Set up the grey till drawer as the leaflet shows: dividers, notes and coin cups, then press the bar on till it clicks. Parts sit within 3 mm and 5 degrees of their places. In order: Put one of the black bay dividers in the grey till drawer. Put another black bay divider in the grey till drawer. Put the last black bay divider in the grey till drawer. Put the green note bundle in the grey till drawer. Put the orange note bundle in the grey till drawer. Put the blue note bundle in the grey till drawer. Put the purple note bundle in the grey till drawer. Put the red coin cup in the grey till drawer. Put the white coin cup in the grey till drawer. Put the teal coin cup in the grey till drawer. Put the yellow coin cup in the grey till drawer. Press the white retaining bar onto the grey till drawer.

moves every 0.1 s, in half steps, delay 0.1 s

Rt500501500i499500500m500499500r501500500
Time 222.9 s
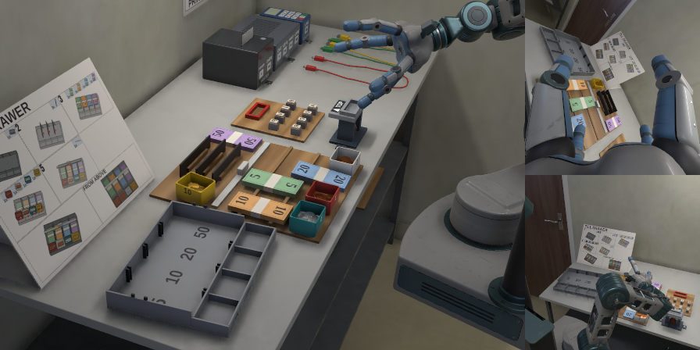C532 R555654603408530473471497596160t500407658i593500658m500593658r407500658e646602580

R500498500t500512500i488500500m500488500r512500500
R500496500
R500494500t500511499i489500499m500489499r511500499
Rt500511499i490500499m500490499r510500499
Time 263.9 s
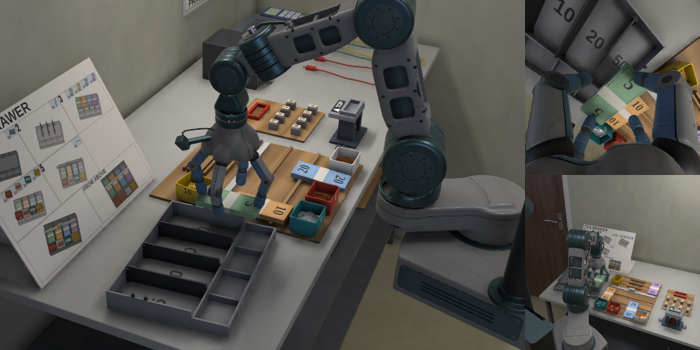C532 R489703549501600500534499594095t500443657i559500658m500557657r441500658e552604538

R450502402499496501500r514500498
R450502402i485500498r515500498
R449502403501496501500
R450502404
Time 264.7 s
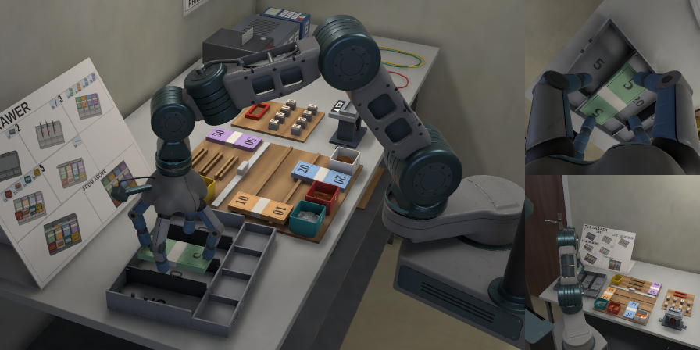C532 R467704508501600501530499595095t500443657i559500658m500557657r441500657e534616519

R470526443
R484526471500498503500i483500497r517500498
R495514491
hold
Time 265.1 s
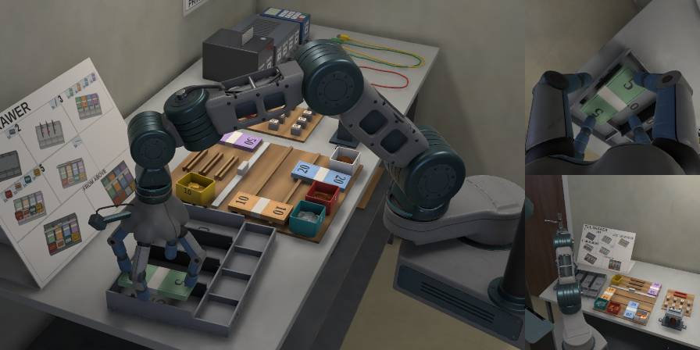C532 R463709499500600501529499596095t500443657i559500657m500557657r441500657e529621514

R500498503
Ri482500498r518500498
R500502500
R500512503
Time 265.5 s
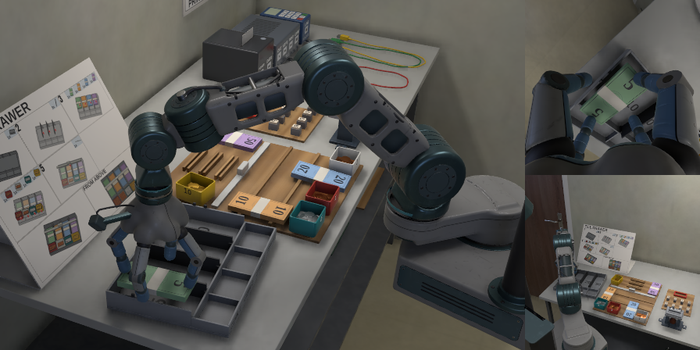C532 R462709499500600500529500596095t500443657i559500657m500557657r441500657e529621515

R500526503499500499500i481500498r519500498
R500538503
R500542503
R500534500
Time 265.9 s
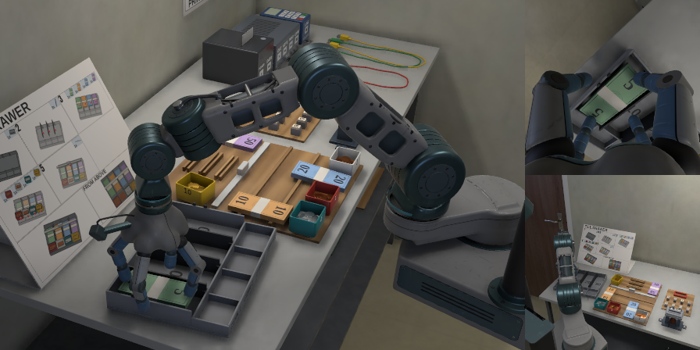C532 R462716500501600500529500596095t500443657i559500657m500557657r441500658e527623515

R500522500t500494500i487500499m500507500r513500499
R500510500t500491500i490500500m500509500r510500499
Ri492500500r508500500
Ri493500500r507500500
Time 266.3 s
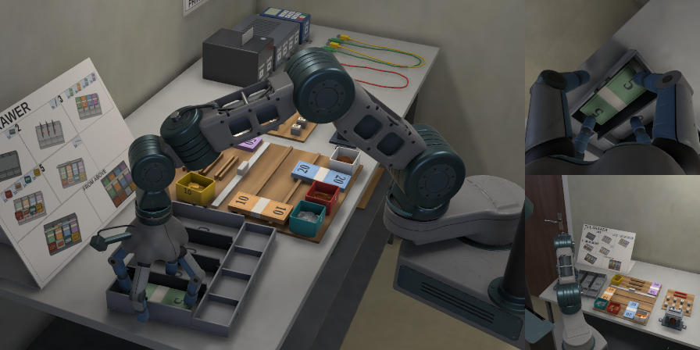C532 R462719500501600500529500596111t500435657i559500658m500564657r441500658e526624514

Ri494500500r506500500
Ri496500500r504500500
Ri497500500r503500500
Ri499500500r501500500
Ri500500501r500500499
Ri501500500r499500500
Ri503500500r497500500
Ri506500499r494500500
Ri506500500r494500500
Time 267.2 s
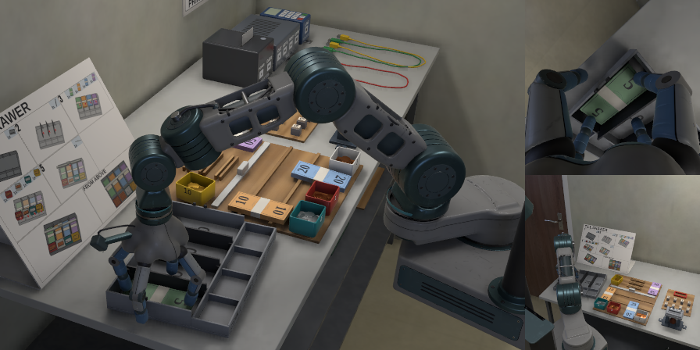C532 R462719500500600500529500596113t500434657i561500658m500566657r439500658e526624514

hold
Ri503500500
hold
Ri503500499
hold
Ri504500499
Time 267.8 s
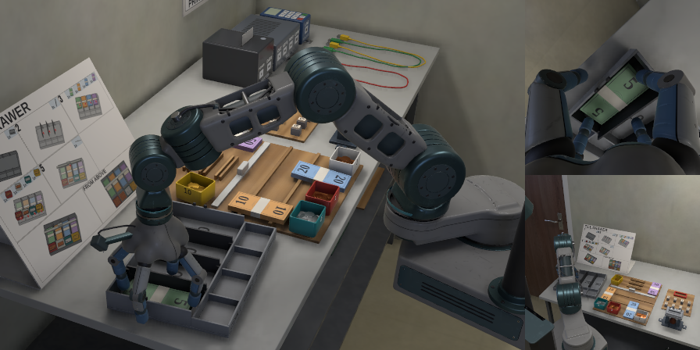C532 R463719500501600500529500596113t500434657i564500657m500566657r435500658e526624514

R500496500i504500500
R503478506500502500500i505500500
R506458516500506503500
R521454546501516507500
R536462575500524511500t500506500i495500500m500495500r505500500
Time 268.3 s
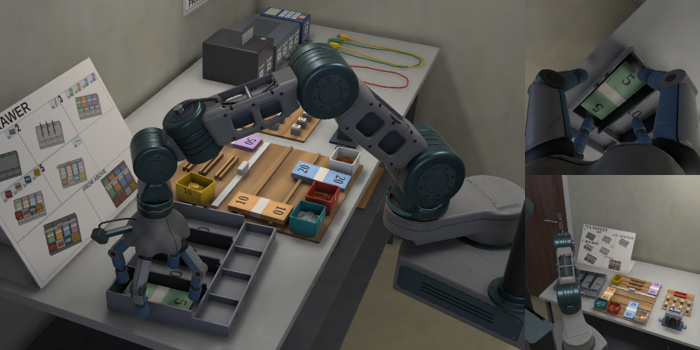C532 R463713502499600500532501595113t500434657i568500657m500566657r435500658e531619517

R547474593498530513500
R548482597498532513500t500505500m500495500r505500500
R547488595500532511500t500504500i495500500m500495500r504500500
R547488595501532513500i495500500r503500500e561468528
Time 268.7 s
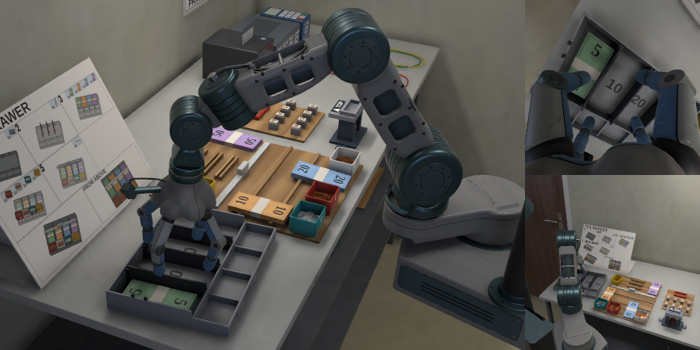C532 R473708521489599500551505586102t500440657i563500657m500561657r439500658e545607526

R548488597501532513500i497500500r503500500e561472525
R550488596499532514500t500506500i491500500m500491500r510500500e560476527
R547488598498532513500t500500501i498500500m500499500r501500500
R547488598500532511500t500499500m500501500
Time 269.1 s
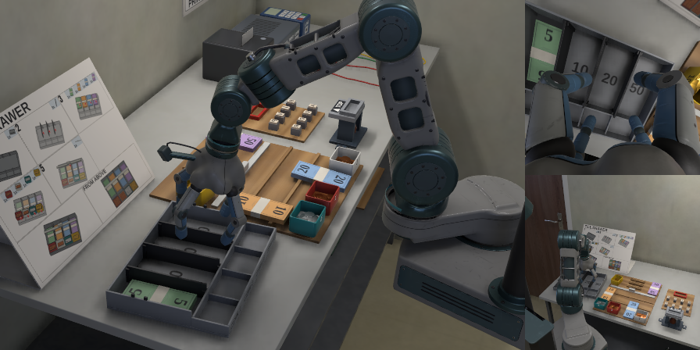C532 R483706542479598504569512571091t500445657i557500657m500555658r445500658e558602531

R545488597501532513500
R547490595501532513500
R548494597499532514500
R544502593498530513500m500501500r499500500
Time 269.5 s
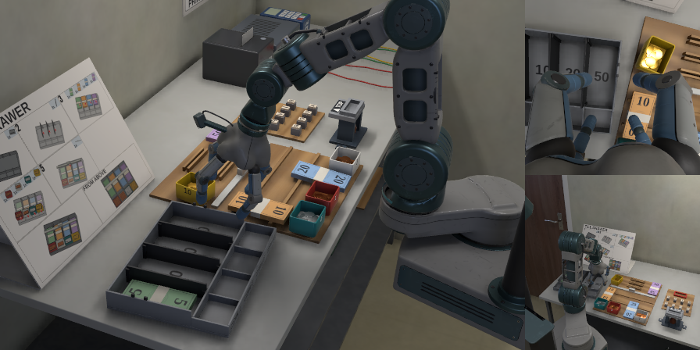C532 R493704562471595509582520553096t500442657i558500657m500557657r443500658e569600535

R534516569500524508500
R519528542501514504500
R508522517501506501500
hold
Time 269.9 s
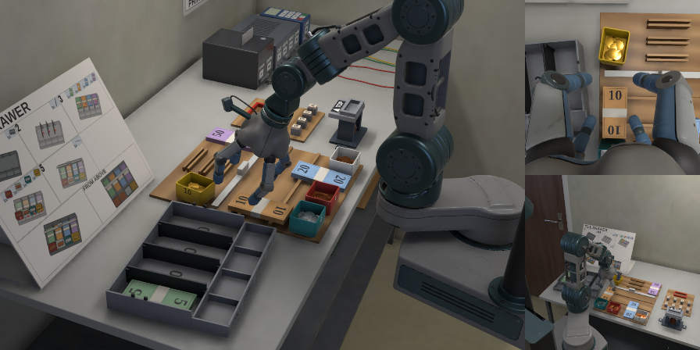C532 R500707575467593513588525541096t500442657i558500657m500558657r442500658e569600539

hold
hold
R501520499
R503538500500502500500
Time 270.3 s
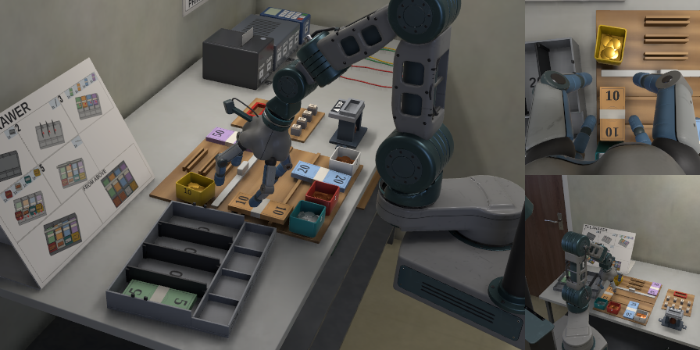C532 R500708575467593514588525540096t500442657i558500657m500558657r442500658e568600539

R501544499
R501536499t500506500i494500500m500494500r506500500e470508506
R503522497t500512500i488500500m500488500r512500500e480506496
R504510499t500512500i488500500m500488500r512500500e493504493
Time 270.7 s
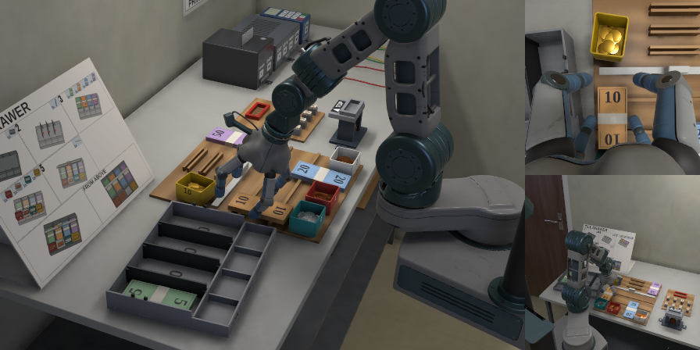C532 R500716575467593514588525539091t500445657i555500657m500555658r445500658e562601541

R507502499t500512500i488500500m500501500r507500500e502502493
R507502499t500511500i488500500m500502500r499500500e502500493
Rt500500499i498500500m500495499r504500499
Rt500500499i497500498m500488498r510500498
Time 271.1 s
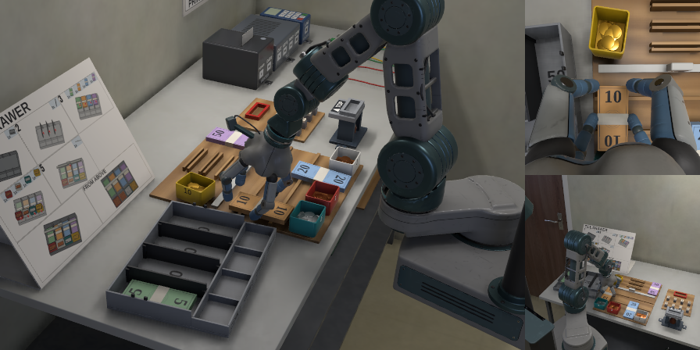C532 R501717574467593514588525539074t500461657i540500657m500554658r449500658e562601540

Rt500503498i493500497m500482497r516500497
Rt500506498i490500496m500481496r517500496
Ri492500498
R500500500
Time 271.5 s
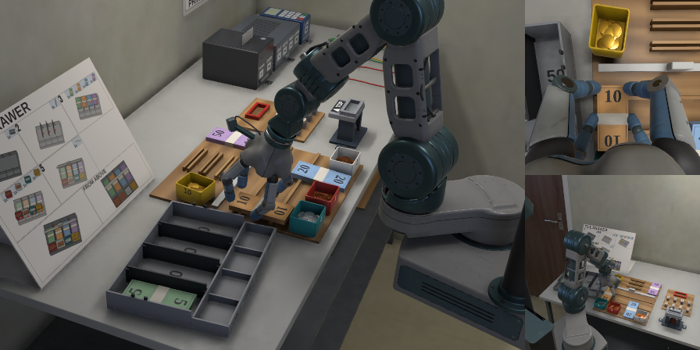C532 R501717574467593514588525540069t500463655i534500654m500551657r450500657e562601540

hold
R500490500
R500476500
R504458510e528496477
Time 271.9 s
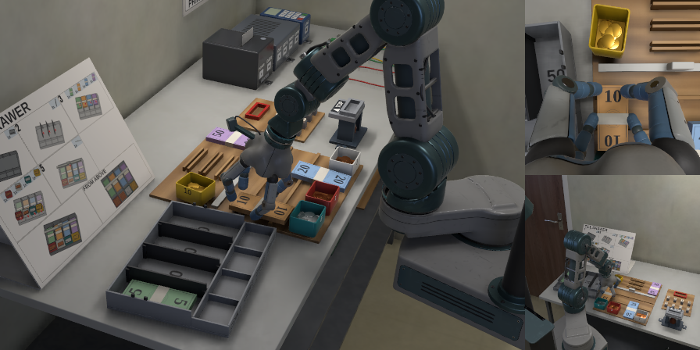C532 R501716574467593514588525540068t500464655i531500654m500551657r450500657e564601539

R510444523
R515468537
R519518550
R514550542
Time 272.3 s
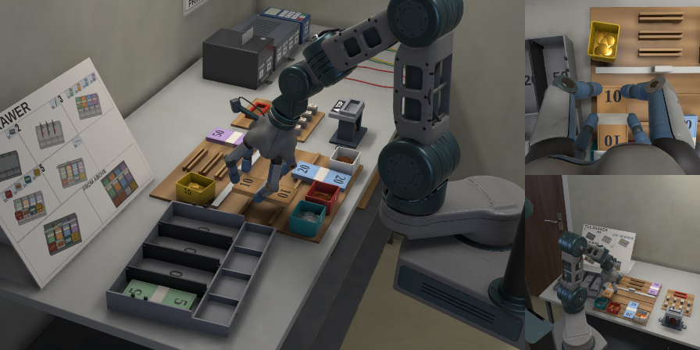C532 R504709580467593514588525540068t500464655i531500654m500551657r450500657e567601539

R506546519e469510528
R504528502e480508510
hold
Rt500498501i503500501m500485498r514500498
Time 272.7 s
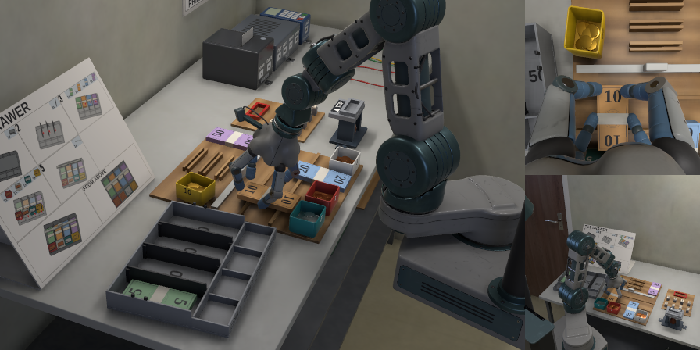C532 R505717583467593514588525540068t500464655i531500654m500551657r450500657e563602543

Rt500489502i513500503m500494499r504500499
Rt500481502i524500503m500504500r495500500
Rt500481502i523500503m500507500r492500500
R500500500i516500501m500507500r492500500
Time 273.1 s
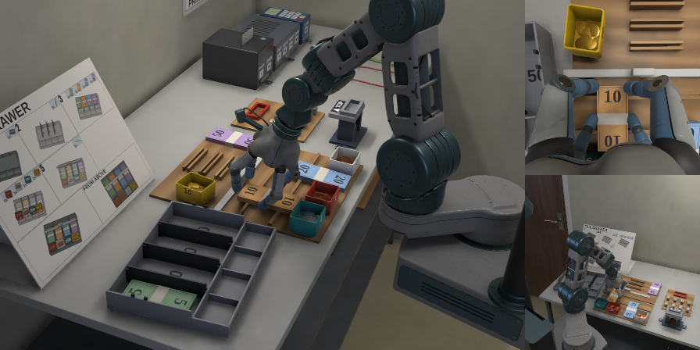C532 R505717584467593514588525540084t500450657i547500657m500553657r447500657e563602543

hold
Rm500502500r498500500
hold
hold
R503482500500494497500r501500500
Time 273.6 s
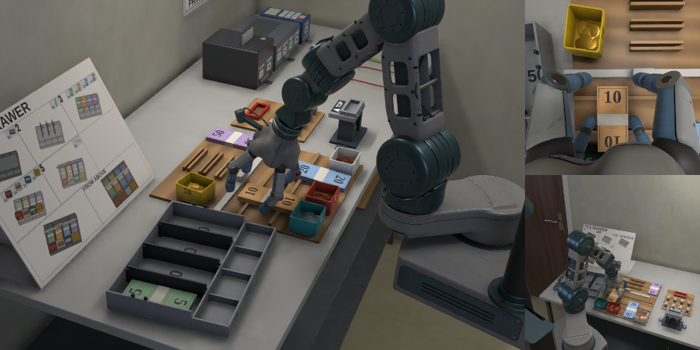C532 R505717583467593514588525540098t500442658i558500657m500559657r441500657e563602543

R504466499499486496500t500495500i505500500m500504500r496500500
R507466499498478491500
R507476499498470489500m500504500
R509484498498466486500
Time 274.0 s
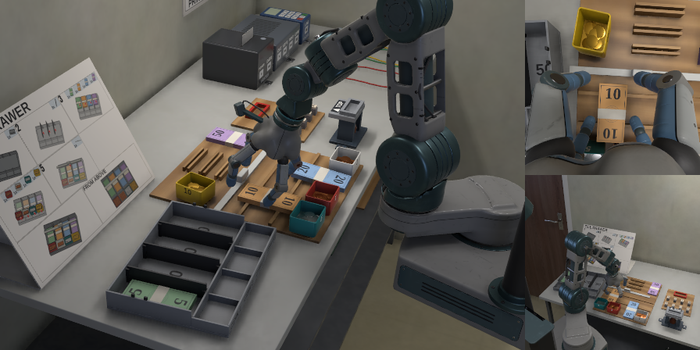C532 R507711583470595509584522550105t500438658i561500657m500561657r438500657e566601542

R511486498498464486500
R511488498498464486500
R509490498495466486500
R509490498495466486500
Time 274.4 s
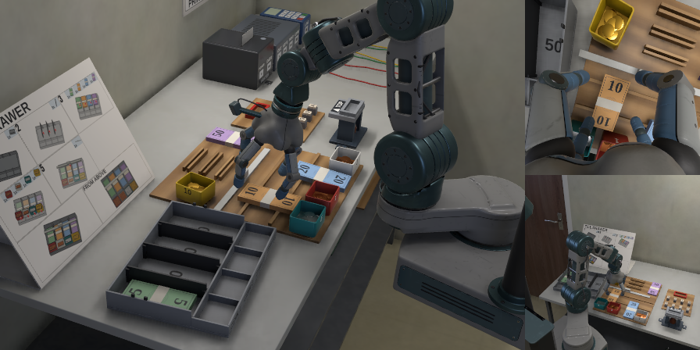C532 R509709582478598501570515570107t500437658i562500657m500563657r438500657e565601544

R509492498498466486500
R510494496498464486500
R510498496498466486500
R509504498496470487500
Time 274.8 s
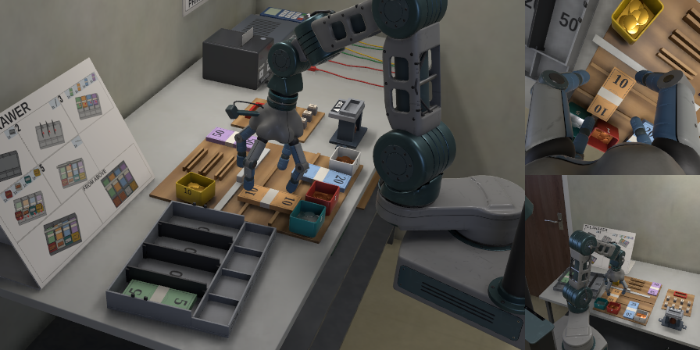C532 R511707581489599494551510585107t500437658i562500657m500563657r438500657e563601547

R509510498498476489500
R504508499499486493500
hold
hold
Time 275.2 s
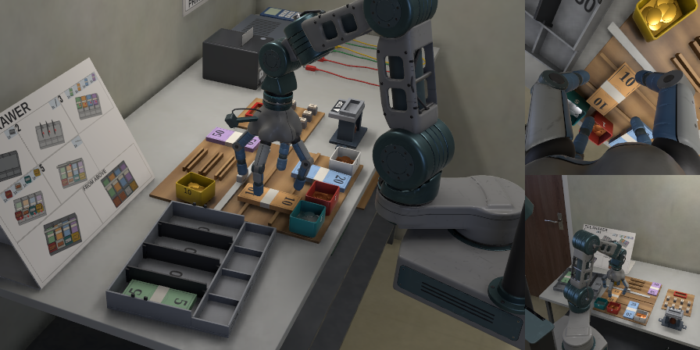C532 R513708581497600492539509592107t500437658i562500657m500563657r438500657e561602549

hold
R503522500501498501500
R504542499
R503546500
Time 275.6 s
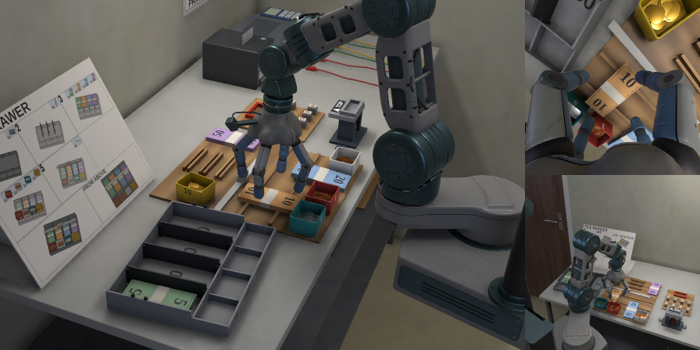C532 R513713580497600492538508592107t500437658i562500657m500563657r438500657e559603550

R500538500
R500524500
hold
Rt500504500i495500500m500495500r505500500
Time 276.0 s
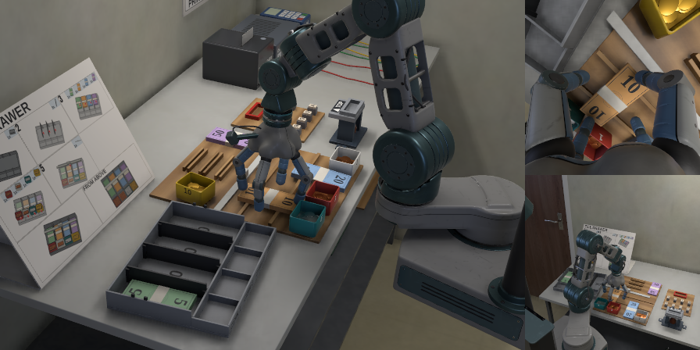C532 R513718581497600492538508592107t500437658i562500657m500563657r437500657e557604553

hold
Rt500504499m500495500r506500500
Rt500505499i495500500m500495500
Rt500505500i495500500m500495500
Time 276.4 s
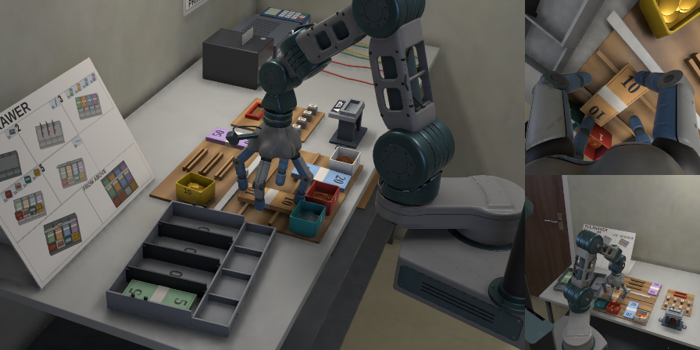C532 R513718581497600492538508592096t500442657i561500657m500557657r438500657e557604553

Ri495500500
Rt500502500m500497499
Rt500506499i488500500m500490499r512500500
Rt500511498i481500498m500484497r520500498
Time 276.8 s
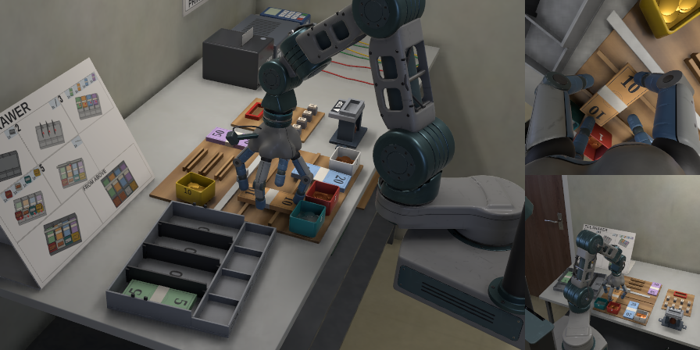C532 R513718581497600492538508592086t500447657i559500657m500552657r440500657e557604553

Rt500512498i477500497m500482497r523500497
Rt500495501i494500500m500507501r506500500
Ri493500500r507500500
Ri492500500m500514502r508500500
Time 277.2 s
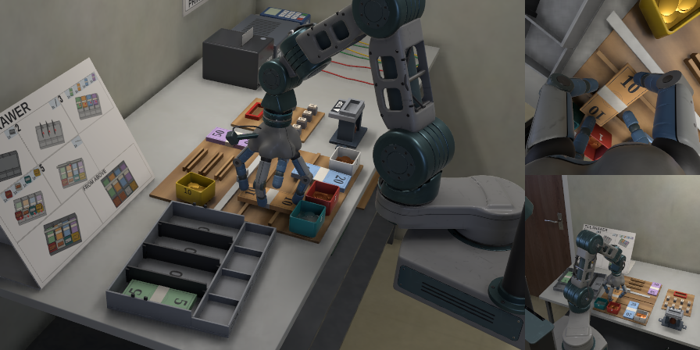C532 R513718581497600492538508592079t500449657i559500657m500548657r441500657e557604553

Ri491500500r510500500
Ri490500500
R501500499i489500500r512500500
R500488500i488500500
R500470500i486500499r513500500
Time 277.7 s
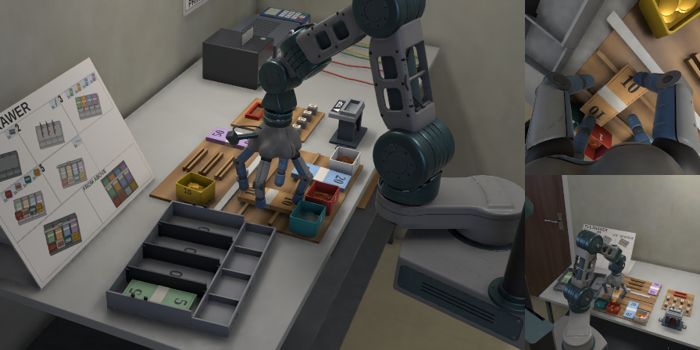C532 R513717580497600492538508592088t500447657i560500658m500554657r441500657e557604552

R496440496i485500499r514500500
R491424484i484500499r515500499
R469438455500498500500r516500499
R449464427500496500500t500496500i487500499m500504500r513500499
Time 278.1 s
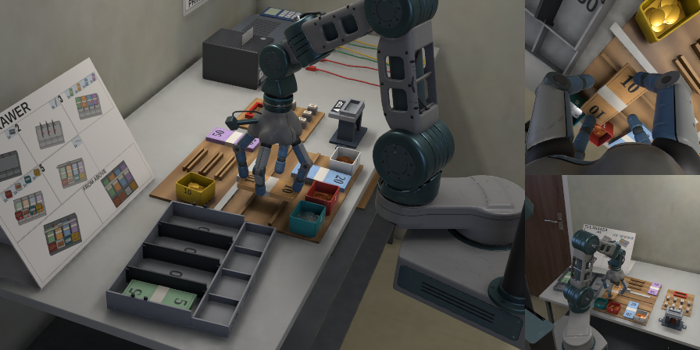C532 R512705578496600493538508592088t500446657i559500658m500554657r441500658e563601545

R436486409499496499500
R435496405499496499500i486500498r514500498
R436502407499496501500
R438504405499496501500
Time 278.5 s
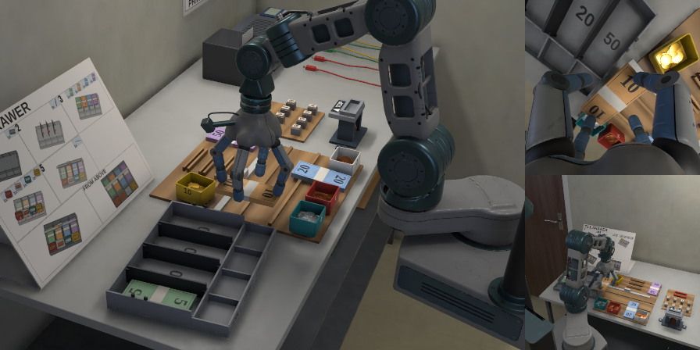C532 R498702560497600492535508593095t500443657i559500658m500557657r441500658e557603539

R438502405499494501500
R436502407
R435502408501496501500i485500497r515500497
R436504407501496501500
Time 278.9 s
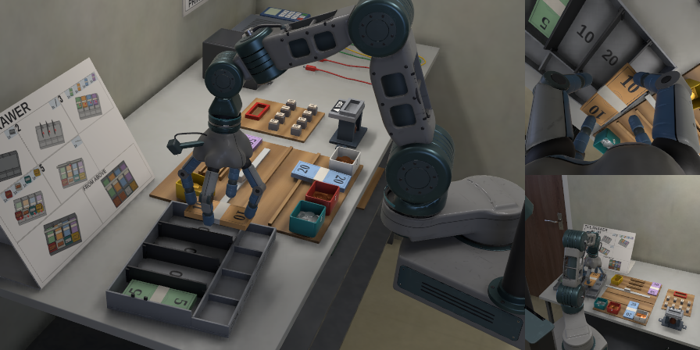C532 R484703540497600492532509594095t500443657i559500658m500557657r441500658e548606533

R436506407499496501500
R440512411499496501500r516500498
R455522436499496501500r516500498
R471530459i484500498
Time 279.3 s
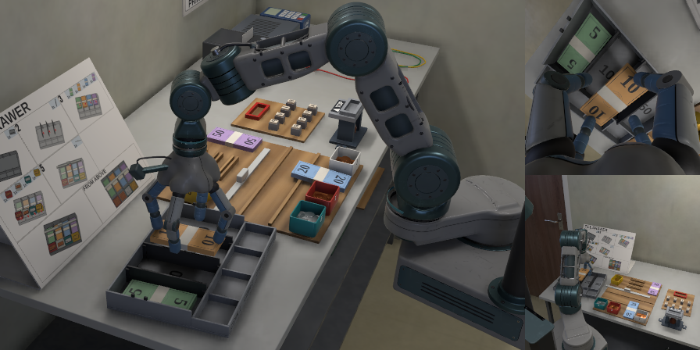C532 R471705521498600492530508595095t500443657i559500657m500557657r441500657e538613526

R487522482r517500498
hold
Ri483500498
hold
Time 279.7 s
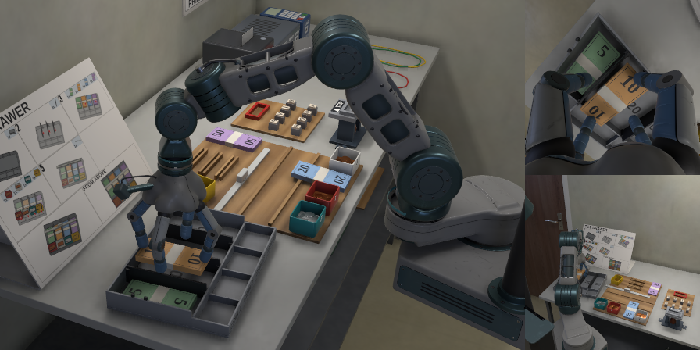C532 R468709518498600492529509595095t500443657i559500657m500557657r441500657e535614525

Rr518500498
hold
Ri482500498
Rr519500498
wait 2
R500512500i481500498
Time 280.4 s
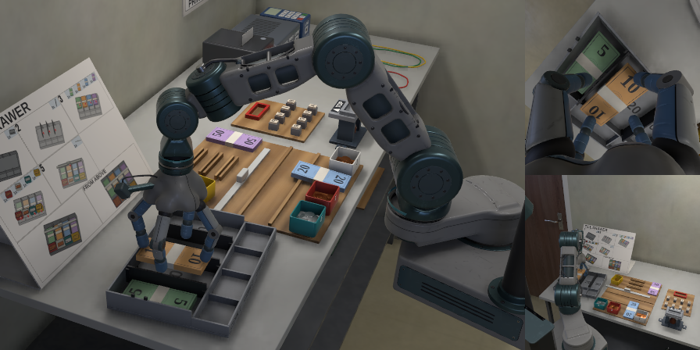C532 R468709518497600492529509595095t500443657i559500657m500557657r441500657e536614525

R500528500501498499500r520500497
R500540500
R500542500i480500498
R500534500
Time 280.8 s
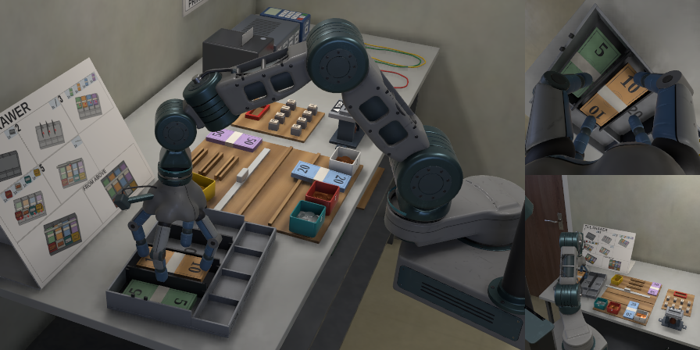C532 R468716518498600492528508596095t500443657i559500657m500557657r441500657e533617525

R500522500t500494500i486500499m500507500r514500499
R500510500t500491500i490500500m500509500r511500499
Ri491500500r509500500
Ri492500500r508500500
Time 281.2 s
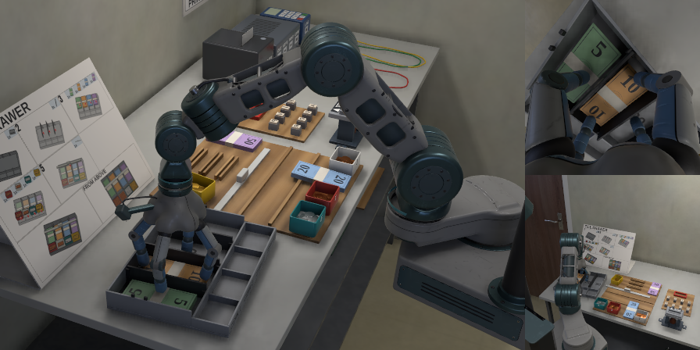C532 R468719518498600492528508596110t500435657i559500658m500564657r441500657e531618525

Ri494500500r506500500
Ri495500500r505500500
Ri497500500r504500500
Ri498500500r502500500
Ri499500500r501500500
Ri501500500r499500500
Ri502500500r498500500
Ri503500500r496500500
Ri504500500r494500500
Ri505500500
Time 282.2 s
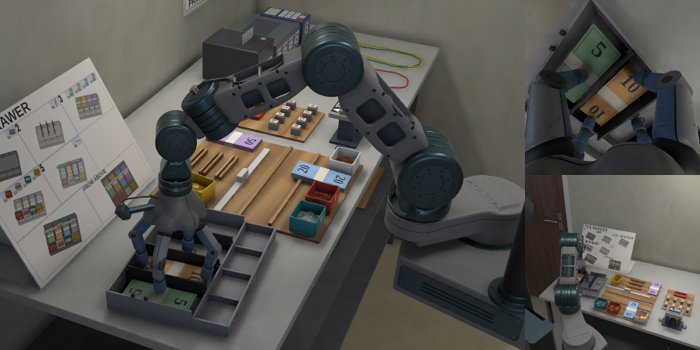C532 R468719518498600492528508596113t500434657i561500658m500566657r438500658e532618525

Ri505500500r496500500
Ri505500500
hold
hold
R503478506500502500500e514492495
